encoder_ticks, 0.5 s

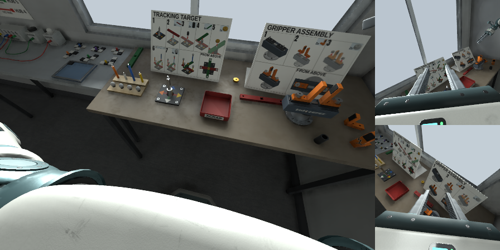R joints 72 54 -25 96 -97 96 -2, 683 -389 388, 58 40 -71, 57 -82 0, 54. L joints 22 60 48 131 -77 83 7, 445 415 469, 81 -55 -18, -57 -82 -2, 52. Torso joints 649. Base. Camera 122 17 561, 53 13 -84, 23 -97 0
2873,2662,1767,3141,949,3143,2027,54,2296,2726,2597,3535,1166,2992,2122,52,649,0,0,2048

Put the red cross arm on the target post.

2873,2662,1768,3141,949,3143,2027,54,2371,2737,2271,3554,1131,2872,2078,52,649,0,0,2048
